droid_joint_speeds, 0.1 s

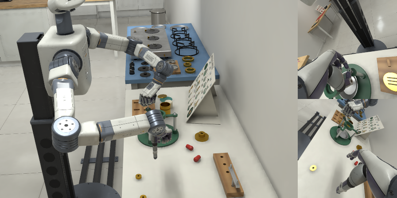R joints 16 72 -26 104 103 -65 -61, 437 -345 173, 0 0 -100, 27 96 0, 96, tips 15 -9 124, 24 103 125, 6 103 125, -10 40 66, -21 39 59. L joints 65 33 -83 95 105 -84 -90, 406 78 143, 0 0 -100, 86 52 0, 4, tips 18 -31 107, 19 -56 108, 6 -45 64, -10 -41 58, -22 -41 52. Torso joints 739. Base. Camera 390 -1558 1047, 1 89 -47, 100 -4 -4

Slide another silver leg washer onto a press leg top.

[0.00, 0.00, 0.00, -0.01, 0.01, 0.00, -0.01, 0.00, 0.000, 0.000, 0.000, 0.000, 0.000, 0.000, 0.000, 0.000, 0.000, 0.000, 0.000, 0.000, 0.000, 0.000, 0.000, -0.01, -0.06, -0.01, -0.08, -0.01, 0.00, -0.02, 1.00, 0.000, 0.000, 0.000, 0.000, 0.000, 0.000, 0.000, 0.000, 0.000, 0.000, 0.000, 0.000, 0.000, 0.000, 0.000, 0.000, 0.000, 0.000, 0.00]
